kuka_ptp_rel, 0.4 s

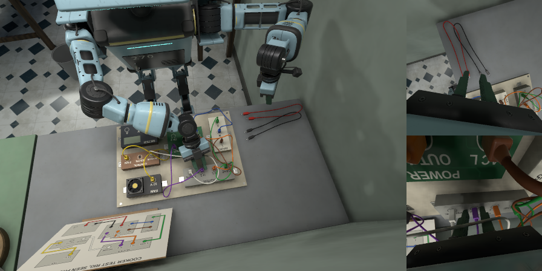R joints 121 -7 -113 75 -121 58 -96, 602 125 60, 60 16 -78, -25 97 0, 25. L joints 145 80 -102 124 87 -104 -78, 410 432 216, 12 23 -96, 87 -49 -1, 25. Torso joints 392. Base. Camera 838 93 932, -40 7 -91, 16 99 0

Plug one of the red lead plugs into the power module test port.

R: PTP_REL {A1 3.80, A2 1.81, A3 2.14, A4 4.91, A5 2.14, A6 2.92, A7 0.47}
L: PTP_REL {A1 -2.62, A2 -1.78, A3 -0.55, A4 0.97, A5 -1.51, A6 -2.61, A7 18.40}
L: GRIP(45.9)
